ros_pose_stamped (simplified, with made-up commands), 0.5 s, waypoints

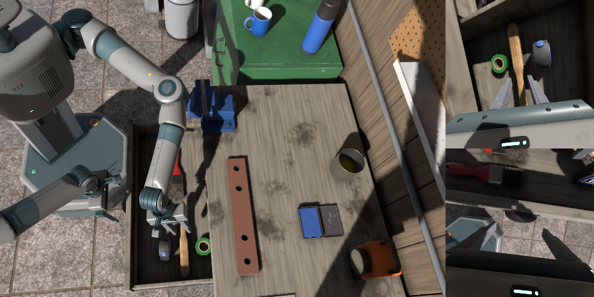R 522 -85 45, 15 15 -98, 71 -71 0, 128. L 773 -2 52, 34 9 -94, -67 -67 -31, 44. Camera 966 -199 1326, -20 39 -90, 77 64 10
right_pose: {position: {x: 0.5216, y: -0.0851, z: 0.0446}, orientation: {x: -0.919, y: -0.379, z: -0.096, w: 0.042}}
right_gripper: {position: 0.1280}
left_pose: {position: {x: 0.7734, y: -0.0020, z: 0.0517}, orientation: {x: -0.903, y: 0.391, z: -0.141, w: 0.110}}
left_gripper: {position: 0.0436}

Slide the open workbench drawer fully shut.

right_pose: {position: {x: 0.5215, y: -0.0852, z: 0.0448}, orientation: {x: -0.919, y: -0.379, z: -0.096, w: 0.042}}
left_pose: {position: {x: 0.7111, y: -0.0038, z: 0.2333}, orientation: {x: -0.903, y: 0.391, z: -0.141, w: 0.110}}
